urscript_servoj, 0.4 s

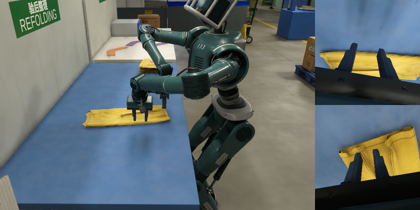R joints 101 8 -114 119 -87 73 -65, 282 -23 854, -1 -16 -99, 12 98 -16, 22. L joints 100 54 -111 113 -79 61 -45, 418 172 888, 0 -30 -95, 99 -13 4, 41. Torso joints 360. Base. Camera 451 1260 1477, -9 -90 -43, -99 11 -1
servoj([1.7700, 0.1342, -1.9948, 2.0787, -1.5187, 1.2764, -1.1427]) # right
rq_move(203) # right
servoj([1.7394, 0.9465, -1.9397, 1.9659, -1.3784, 1.0649, -0.7788]) # left
rq_move(161) # left
set_torso([0.360])
set_base([0.000, 0.000, 0.0000])

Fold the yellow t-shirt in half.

servoj([1.7793, 0.2486, -1.9882, 2.1627, -1.5703, 1.2098, -1.0744]) # right
servoj([1.7245, 0.9936, -1.9479, 2.0755, -1.4257, 1.0085, -0.6205]) # left
set_base([0.000, 0.000, 0.0001])
